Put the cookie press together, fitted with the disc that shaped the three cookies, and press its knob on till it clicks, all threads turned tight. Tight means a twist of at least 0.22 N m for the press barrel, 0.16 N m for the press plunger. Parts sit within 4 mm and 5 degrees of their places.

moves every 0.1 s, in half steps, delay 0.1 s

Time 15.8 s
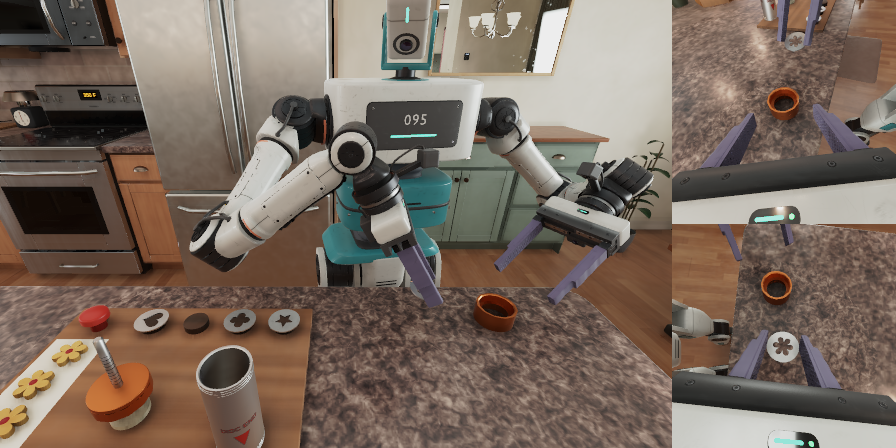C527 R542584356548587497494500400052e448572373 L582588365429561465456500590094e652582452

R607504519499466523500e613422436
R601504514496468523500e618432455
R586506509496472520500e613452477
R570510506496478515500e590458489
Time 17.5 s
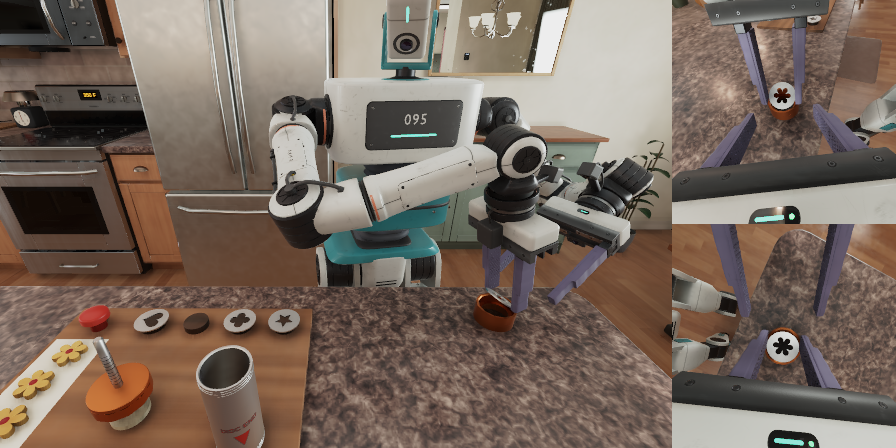C527 R573592360523597507530500405052e487550358 L582588365428561465456500590094e652582452

R501508498
hold
hold
hold
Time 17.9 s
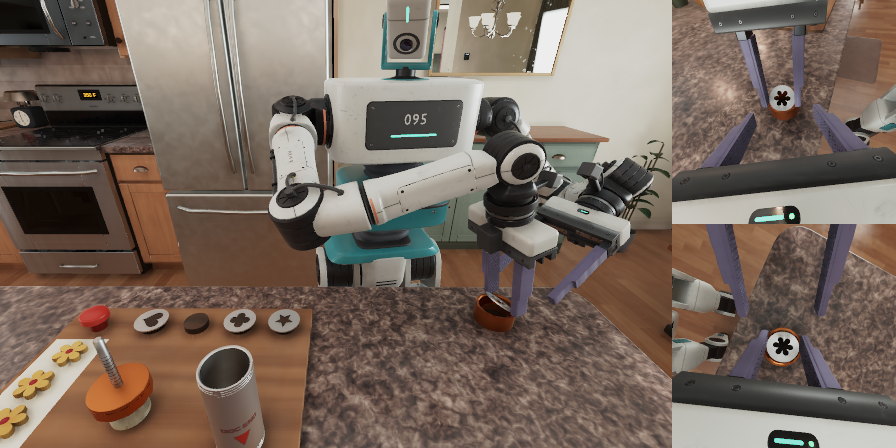C527 R573594360523597507530500405060e487551358 L582588365428561465456500590094e652582452

hold
R499498502
R497490500
R491480495
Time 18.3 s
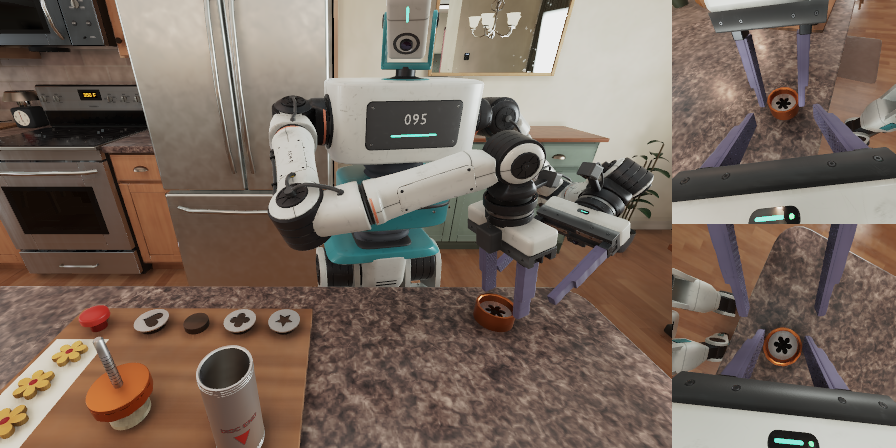C527 R573593360523597507530500405064e486551358 L582588365428561465456500590094e652582452

R473470485
R452462473499496502503
R430458462499486502500
R414460457499474504505e431456489
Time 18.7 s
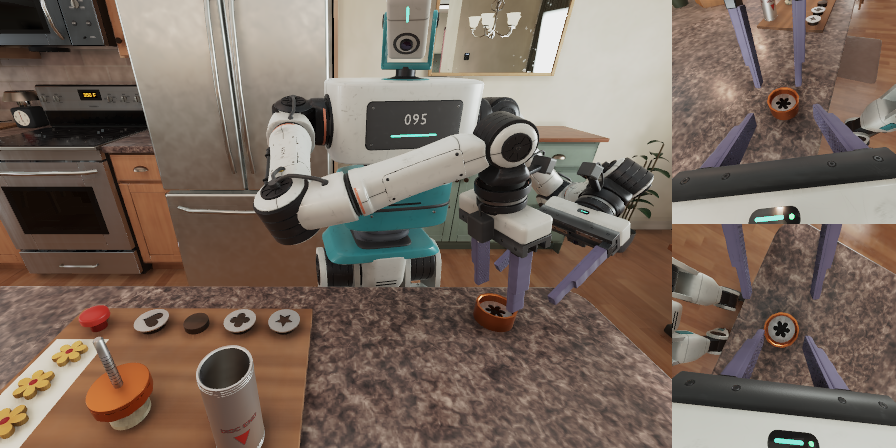C527 R565586356522597507532500405064e482548357 L582588365428561465456500590094e652582452

R405460452498466506500e425432490
R400462451496462507500e427436497
R399464450496460507500e435440503
R400466448496460507505e437442507
